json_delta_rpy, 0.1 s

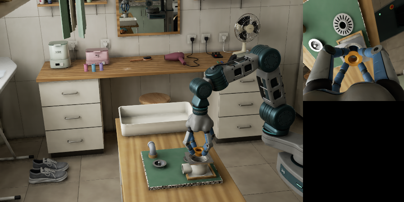R 503 -126 942, 0 0 -100, -26 97 0, 45, tips 0 -32 157, 31 0 157, 0 33 157, -33 0 157. Base. Camera 1031 1135 1675, -24 -90 -36, -96 26 -3

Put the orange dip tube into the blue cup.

{"arm": {"position": {"x": 0.0, "y": 0.1, "z": -5.2}, "grip": 0.19}}
